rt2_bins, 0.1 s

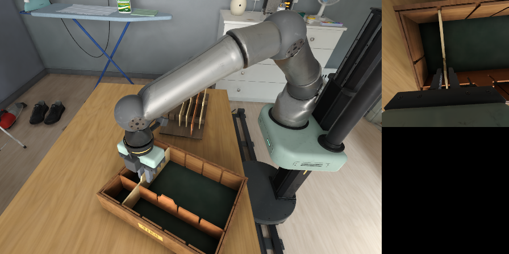R 579 350 66, -1 0 -100, -90 44 1, 16. Camera 467 672 547, -1 -75 -67, -100 -2 5

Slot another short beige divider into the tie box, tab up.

0 128 128 134 128 128 128 217
